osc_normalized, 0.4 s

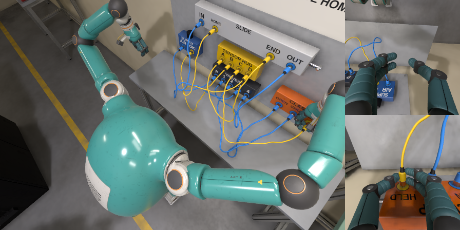R 532 -436 974, 5 -1 -100, -2 100 -1, 9, tips 0 -14 145, 12 13 146, -12 13 146. L 340 328 1058, 13 0 -99, 0 100 0, 25, tips 0 22 145, 12 -20 146, -12 -21 146. Base. Camera 11 -368 1675, 26 44 -86, 72 -68 -13

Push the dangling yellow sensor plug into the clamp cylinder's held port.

[0.073, 0.007, -0.015, 0.000, 0.000, 0.000, 1.00, 0.000, 0.019, -0.013, 0.000, -0.013, -0.013, 0.000, -0.013, -0.006, 0.000, 0.000, 0.000, 0.000, 0.000, 0.000, 0.61, 0.000, 0.000, 0.000, 0.000, 0.000, 0.000, 0.000, 0.000, 0.000, 0.000, 0.000, 0.000]
